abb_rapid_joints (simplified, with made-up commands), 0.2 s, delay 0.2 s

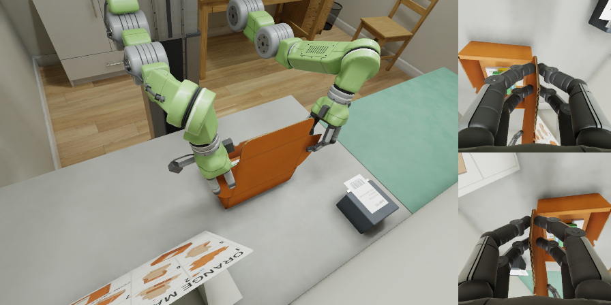R joints 2 21 56 38 145 135 -39, 647 -148 1015, 14 25 -96, -98 15 -10, 1, tips 18 -10 147, 18 7 147, -18 9 147, -18 -8 147. L joints 2 25 50 42 143 139 -43, 651 150 1017, 13 -26 -96, 99 11 11, 0, tips 18 9 147, 18 -7 147, -18 -8 147, -18 8 148. Torso joints 735. Base. Camera 910 -346 1554, -49 38 -78, 49 86 11
T_ROB_R: MoveAbsJ [1.5,21.4,55.9,38.0,144.9,135.2,-38.8], v10, fine, tool0;
T_ROB_R: g_MoveTo 0.6;
T_ROB_R: Set_thumb [18.3,-9.7,146.6];
T_ROB_R: Set_index [18.4,6.9,146.7];
T_ROB_R: Set_middle [-18.4,9.2,146.7];
T_ROB_R: Set_ring [-18.4,-8.2,147.0];
T_ROB_L: MoveAbsJ [1.8,24.6,49.9,42.1,143.2,138.5,-43.0], v10, fine, tool0;
T_ROB_L: g_MoveTo 0.0;
T_ROB_L: Set_thumb [18.3,8.9,147.4];
T_ROB_L: Set_index [18.4,-6.7,147.4];
T_ROB_L: Set_middle [-18.4,-8.1,147.5];
T_ROB_L: Set_ring [-18.4,7.5,147.5];
Set_torso [734.7];
Set_base [0.0,0.0,0.0];

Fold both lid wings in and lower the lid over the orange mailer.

T_ROB_R: MoveAbsJ [-0.5,1.0,64.3,56.4,148.0,125.3,-5.9], v500, fine, tool0;
T_ROB_R: g_MoveTo 0.0;
T_ROB_R: Set_thumb [18.4,12.8,133.5];
T_ROB_R: Set_index [18.4,-23.1,126.8];
T_ROB_R: Set_middle [-18.4,-26.9,124.8];
T_ROB_R: Set_ring [-18.4,24.1,126.1];
T_ROB_L: MoveAbsJ [0.0,8.0,50.3,67.5,144.2,132.8,-12.1], v600, fine, tool0;
T_ROB_L: Set_thumb [18.3,-16.7,132.0];
T_ROB_L: Set_index [18.4,24.2,126.5];
T_ROB_L: Set_middle [-18.4,24.2,125.7];
T_ROB_L: Set_ring [-18.4,-23.5,126.7];
Set_torso [732.2];
